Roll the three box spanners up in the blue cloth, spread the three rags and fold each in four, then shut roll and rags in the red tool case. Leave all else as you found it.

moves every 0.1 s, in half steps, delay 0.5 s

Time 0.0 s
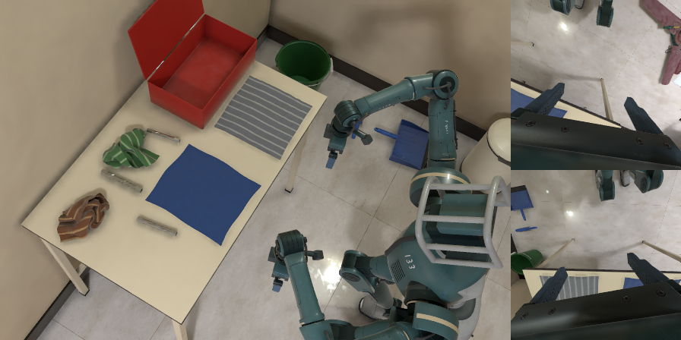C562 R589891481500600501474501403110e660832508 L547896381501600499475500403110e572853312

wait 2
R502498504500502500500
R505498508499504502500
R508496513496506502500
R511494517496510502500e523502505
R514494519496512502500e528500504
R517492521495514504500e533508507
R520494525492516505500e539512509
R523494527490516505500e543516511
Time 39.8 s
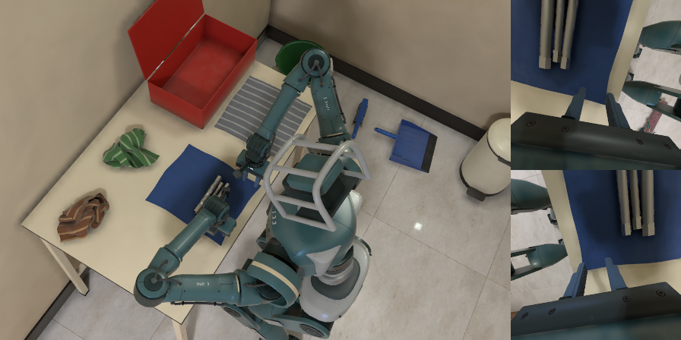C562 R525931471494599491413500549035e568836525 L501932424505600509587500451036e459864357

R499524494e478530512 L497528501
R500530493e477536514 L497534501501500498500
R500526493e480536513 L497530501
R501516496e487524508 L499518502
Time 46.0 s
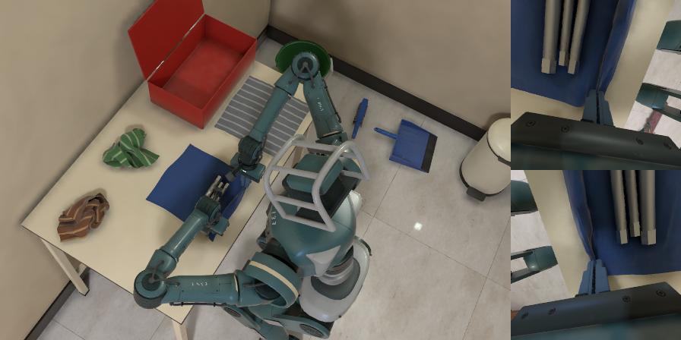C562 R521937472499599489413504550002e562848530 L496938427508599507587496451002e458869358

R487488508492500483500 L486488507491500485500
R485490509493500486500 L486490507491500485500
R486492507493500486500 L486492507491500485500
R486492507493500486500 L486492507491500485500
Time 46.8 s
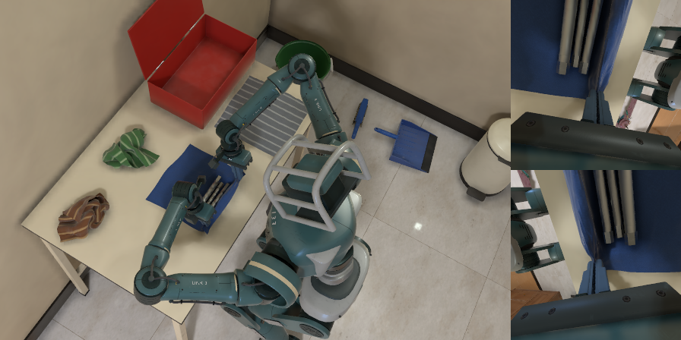C562 R515929475521595476417530547002e560852531 L491931430531595495583470453002e458870360

R484504506491500485500e475512491 L486504507492500483500e502508518
R485504509491500485500 L486504507493500486500
R485504509493500486500 L485504509493500486500
R486506507493500486500 L485508509491500485500
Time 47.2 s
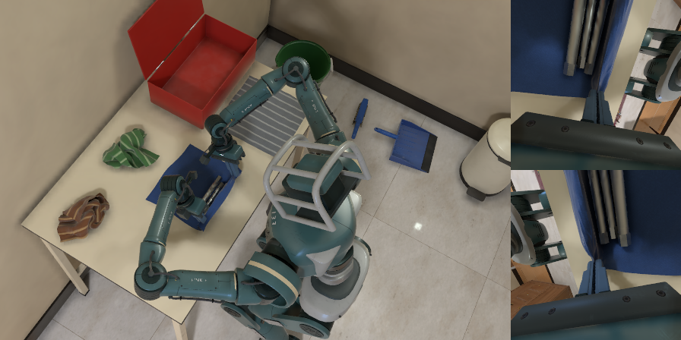C562 R512928477532590470421543545002e556855530 L488929432541590488579458455002e458872364

R486508507491500485500 L486510507491500485500
R486510507491500485500 L486510507490500486500
R486512507493500486500 L486512507490500486500
R486514507493500486500 L487512508493500486500
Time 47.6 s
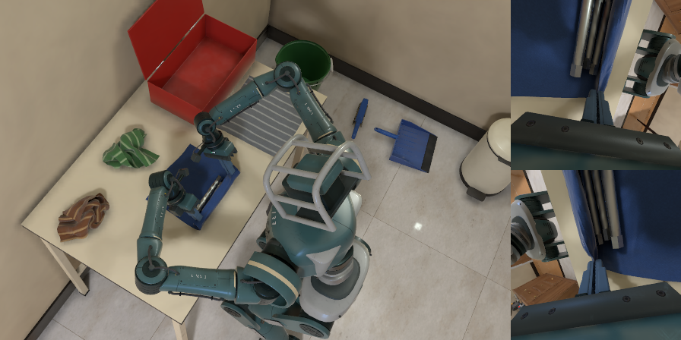C562 R508929479542583464427555542002e550858528 L484930434552584483573446458002e457874368

R490510505493500488500 L491510506495500490500
L494504501496500495500
hold
hold
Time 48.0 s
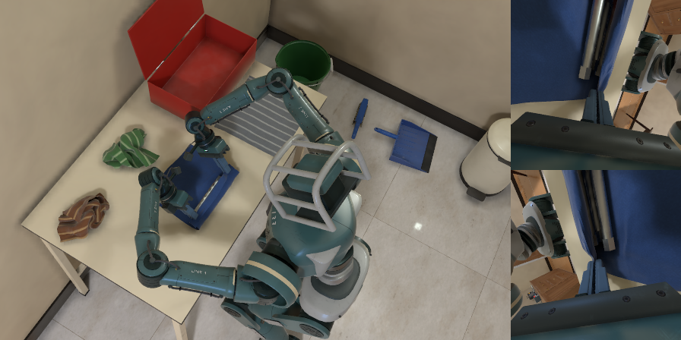C562 R505931481551575459434565537002e544864525 L481932435561576477566435463002e458878374

hold
R496500502 L496500502
R492500505 L492500505
R490502505 L491500506
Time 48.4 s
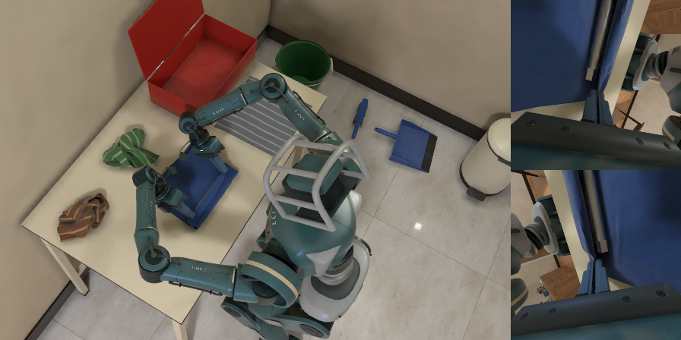C562 R504932482556570456438571535002e540868523 L479933436566571475562429465002e458881378

R490502505 L490500505
R490500505 L490500505
R490500505 L491500506
R491502506 L491500506
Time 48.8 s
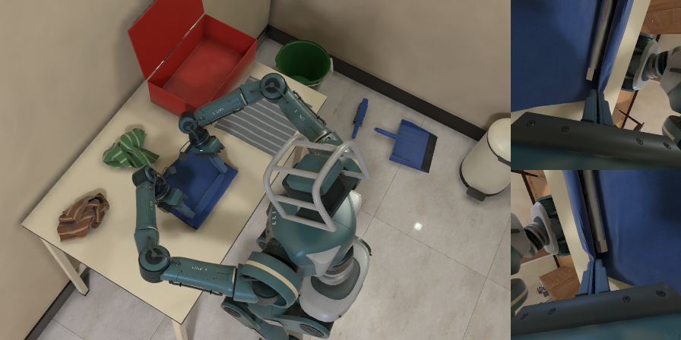C562 R503932482556570456438571535002e540868523 L479933437566571475562430465002e458881379

R491502506 L490502505
R490502505 L490502505
R490502505 L490502505
R490502505 L490504505
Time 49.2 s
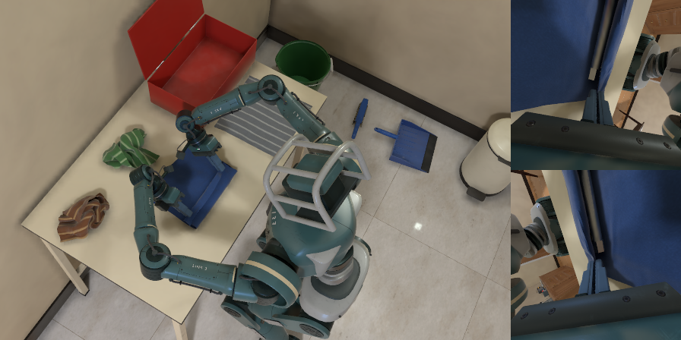C562 R501932483556570456438571535002e539869522 L477933438566571475562429466002e459881380

R491504503 L491504506
R496504502
hold
hold
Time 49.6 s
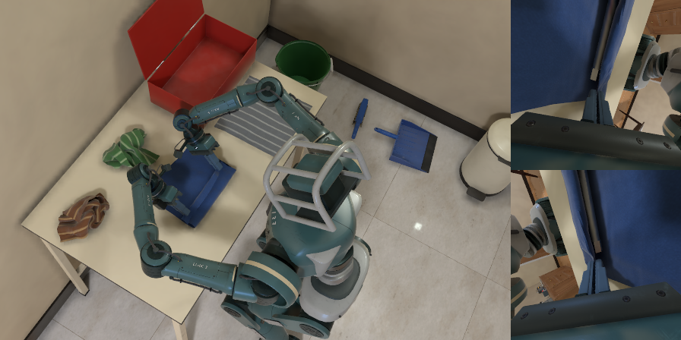C562 R499933484556570456438571535002e538870521 L475934439566571475562429466002e459881382

hold
R500500500500500500512 L498500499500500500512
hold
L500500500
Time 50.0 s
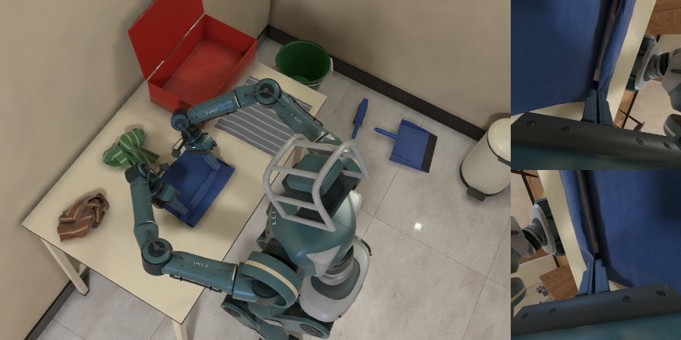C562 R497933485556570456438571535002e536871520 L473934440566571475562429465002e459882384

hold
hold
hold
R496500502 L497502501
R492502505 L493504503
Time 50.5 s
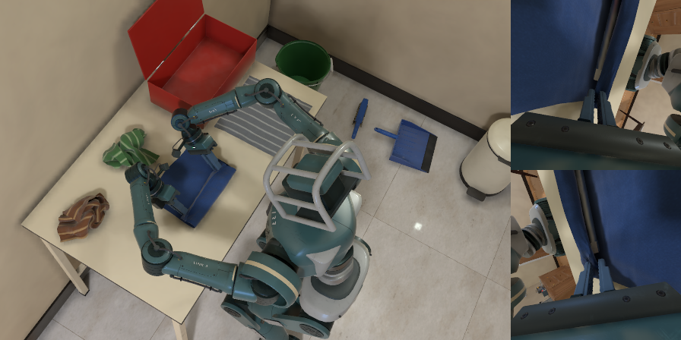C562 R497933485556570456438571535014e536871520 L473934440566571475562430465012e459882384

R490506505 L490506505
R487506506 L488506507
R487506506 L487506508
R486506507 L486506510
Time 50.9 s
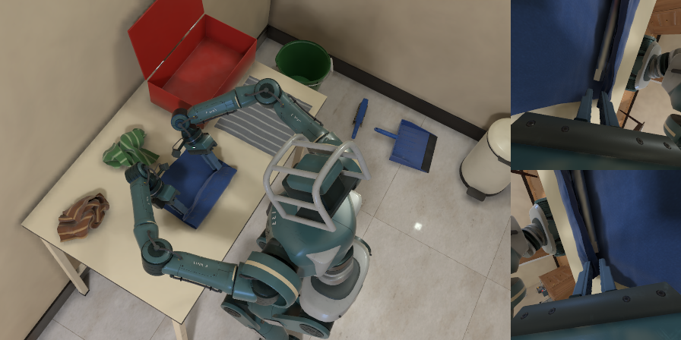C562 R497933485556570456438571535014e536871520 L473934440566571475562430465014e459882384

R485504509 L485504509
R483502508 L485502509
R485500509 L485498509
R485498509 L485496509
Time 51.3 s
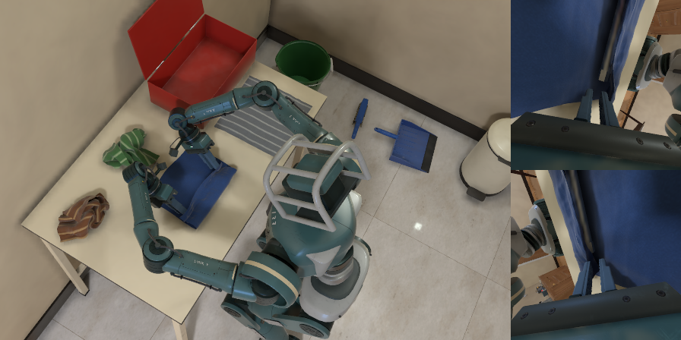C562 R495934487556570456438571535014e535872518 L471935441566571475562430465014e460883386

R488496507 L488496507
R494498501
hold
hold
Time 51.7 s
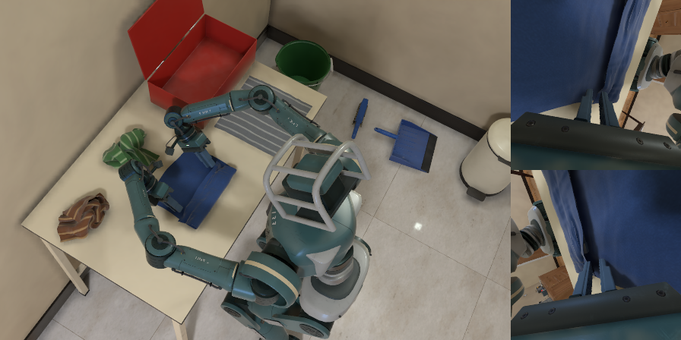C562 R491935489556570456439571535014e532875516 L467936443566570475562429465014e461884390

hold
R511478509508498510512e521458519 L505480503506502513512
R521458519517496521517 L512460508511504527522
R533454526520496528500 L521458511512504532500
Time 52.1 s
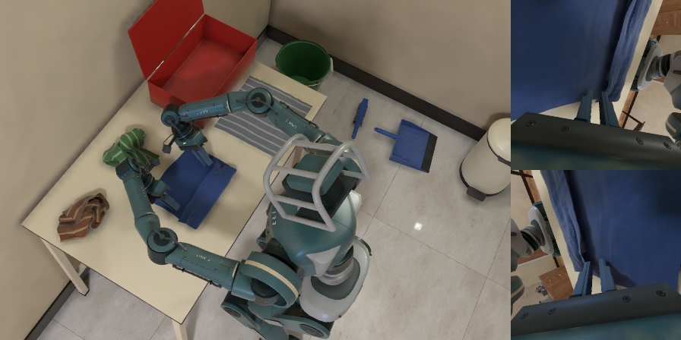C562 R489935490556570456438571535014e530875514 L465936445566571475562429465014e462884393

R539466532520498528507 L530474517512502532517
R542474542520498528500 L539486521514500530500e498456477
R549480546520498528500 L545494522514500530509
R552484548520498528500 L547498523514502530500
R554486549519498526503 L548500525514502530509
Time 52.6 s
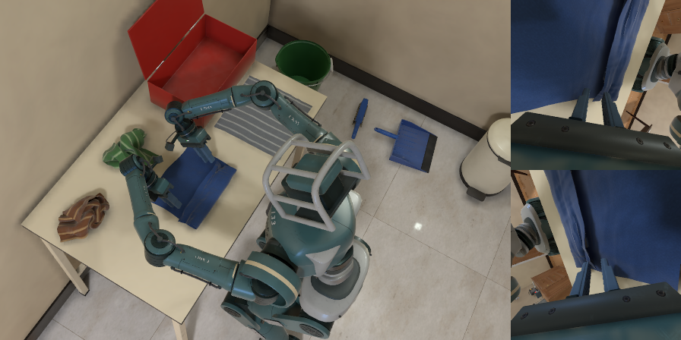C562 R492930491551577462433563538025e535867518 L466931445558578477568438462028e461879389

R555486548519498526500 L550500526514500530500
R555484548519498526500 L550500526514500530510
R552484548519498526500 L550500526514502530500
R547484545519500526500e601522521 L545498522512502529500
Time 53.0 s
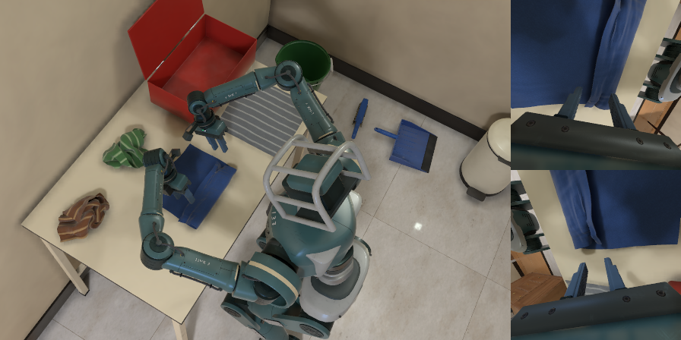C562 R501924500533591476421540546032e553855528 L475927450537592485580460456054e460869384

R530490527512500515500e561524513 L529498514508500517500
R511498509e518510505
hold
R498500499500500500500
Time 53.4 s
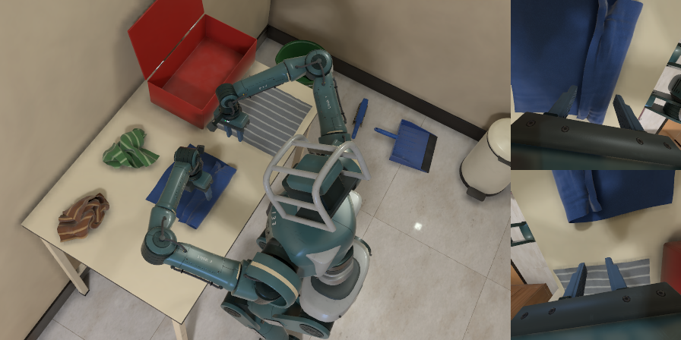C562 R513920510512599491414515549035e576851536 L486928455514599494586485452071e462862386

hold
R500500500 L500504500
L499520502499500502500
L499532502
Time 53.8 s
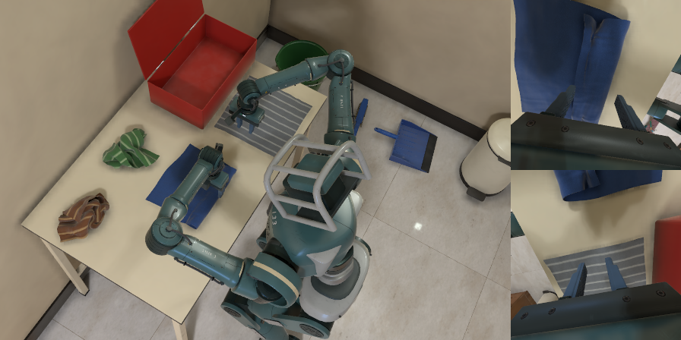C562 R520918517500600500413500549035e590855539 L492927458500600501587500451072e465857390

L499524502
hold
hold
hold
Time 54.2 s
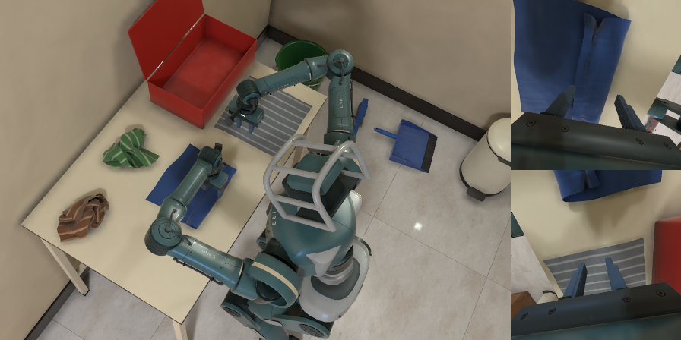C562 R520918516500600500413500550035e590855539 L492928458500600501587500451072e465858390

L500502500
L500506500
L500508500
L500510500
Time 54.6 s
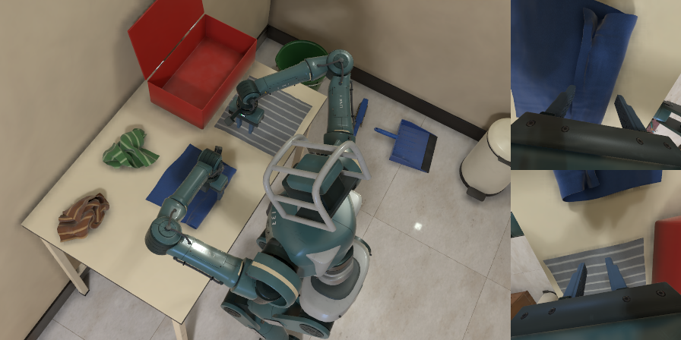C562 R520918517500600500413500550035e590855539 L492932459500600500587500451072e464860391

L500510500
L500508500
L500508500
L500510500
L500510500
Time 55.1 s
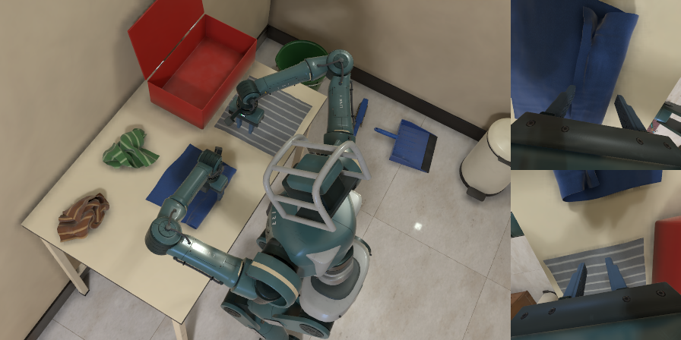C562 R520918517500600500413500550035e590855539 L492933459500600500587500451072e464860392

L500508500
L500508500
L500508500
L500510500
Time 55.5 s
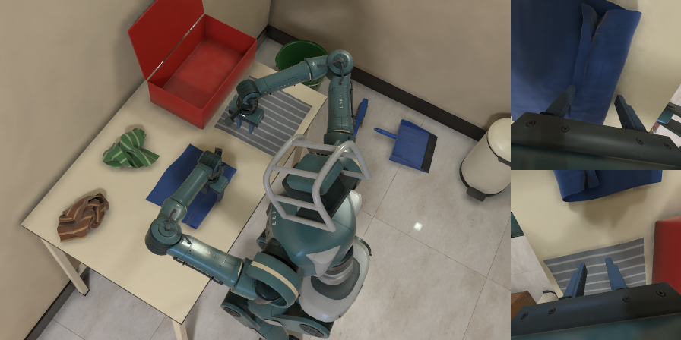C562 R520918517500600500413500549035e590855539 L492936459500600500587500451072e464862392

L500510500
L498506499
hold
L500500500
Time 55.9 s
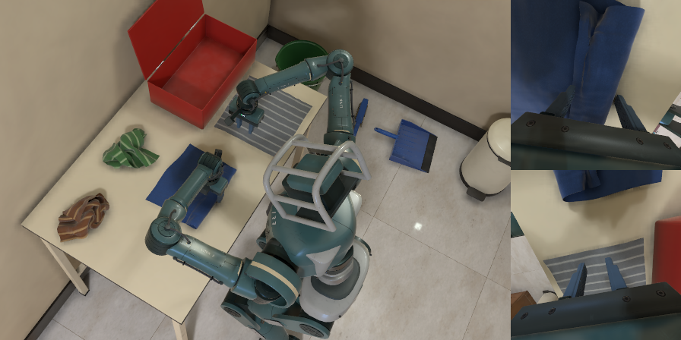C562 R520918517500600500413500549035e590855539 L492937459500600500587500451072e464863392

hold
hold
L497500501500500500497
L496500502501502503500
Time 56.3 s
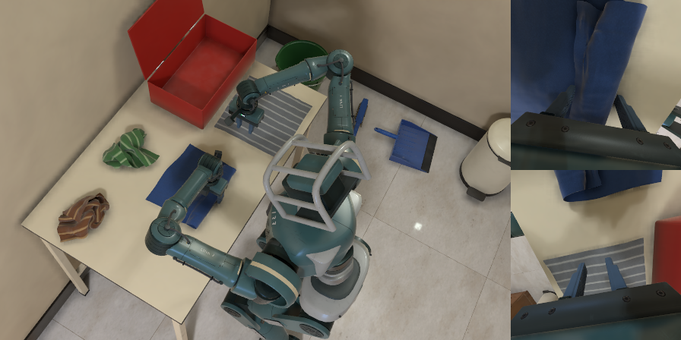C562 R520918517500600500413500549035e590855539 L492939459500600500587500451072e464864392

hold
L499500502501500503497
L496500502
L496498502502500501497
hold
L500500500502500501497
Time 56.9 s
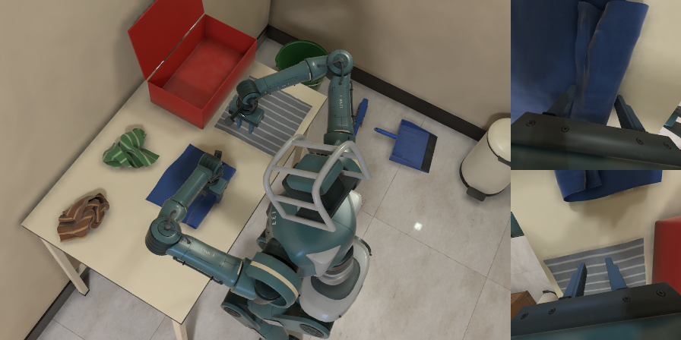C562 R520918517500600500413500550035e590855539 L491939459499600500587501450069e464863393

L500500500
L500500500500500500497
hold
L500500500500500500497
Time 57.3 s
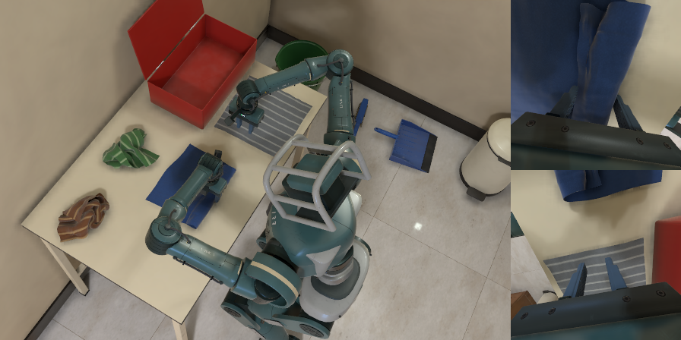C562 R520918517500600500413500550035e590855539 L491939459497600501587503450063e464863393

hold
L500500500500500500497
hold
hold
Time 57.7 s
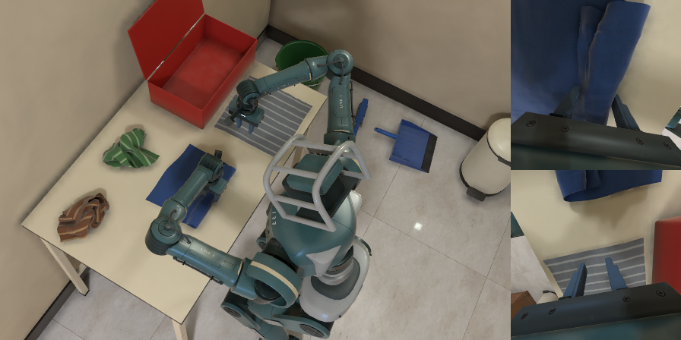C562 R520918517500600500413500550035e590855539 L491939459497600501587503451058e464863393

hold
L497500501500500500497
L497500501498500499500
L497498501496500495497
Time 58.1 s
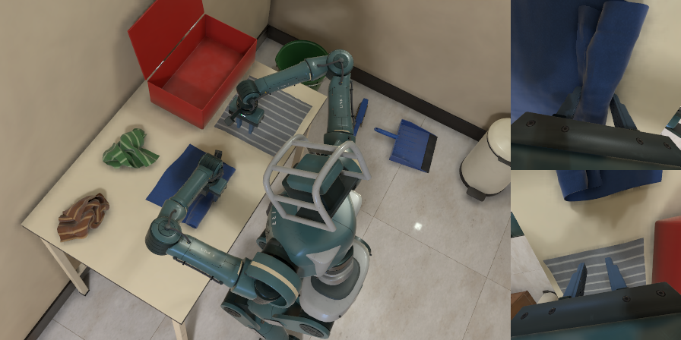C562 R520918517500600500413500550035e590855539 L491939459497600501587503451052e464863393

L499498502495500492500
L497500501495500490497
L499498502494500487500
L499498502493500486497
L497496501493500486500
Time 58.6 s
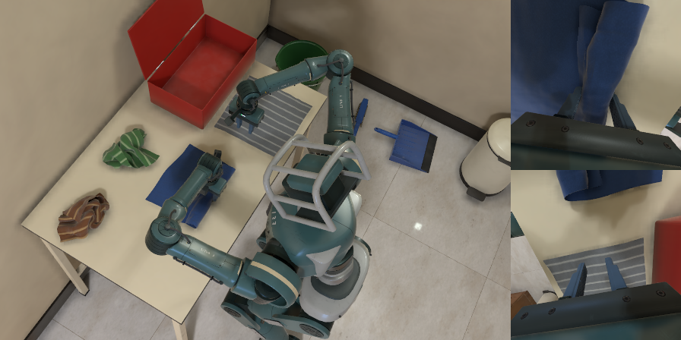C562 R520918517500600500413500550035e590855539 L491939459498600501587502450050e464863393

L497496501493500486497
L499498502493500486500
L499498502492500487497
L499496502492500487500
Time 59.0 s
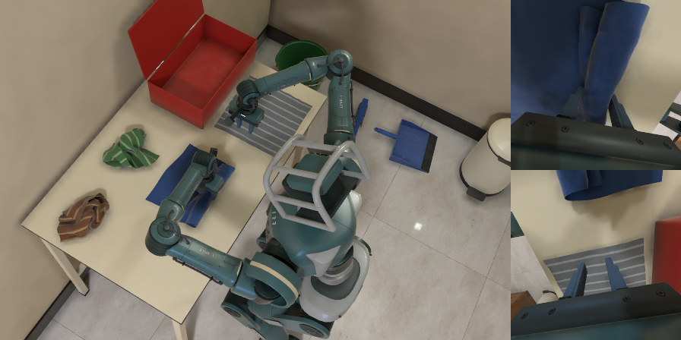C562 R520918517500600500413500550035e590855539 L490938460507600496587492451042e464865393

L500496500493500486497
L497496501493500486500
L497496501492500487500
L499496502492500490500
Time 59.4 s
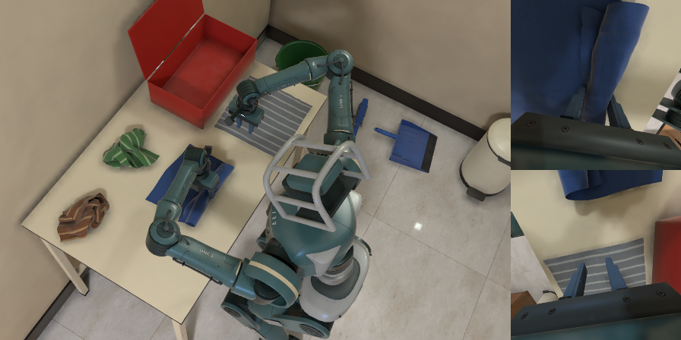C562 R520918517500600500413500550035e590855539 L490938460518598490585480451036e463868394

hold
L500500500
L500500500
L500500500500500500508
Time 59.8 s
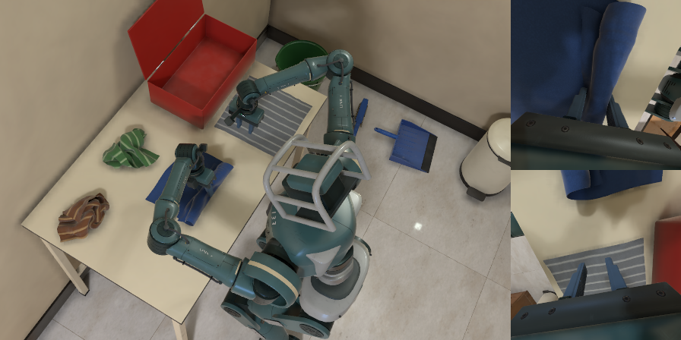C562 R520918517500600500413500550035e590855539 L489937460528595484582468453033e464871395

L496500502504500505500
L492498505507500512512
L490496505509500515500
L490496505509500515505
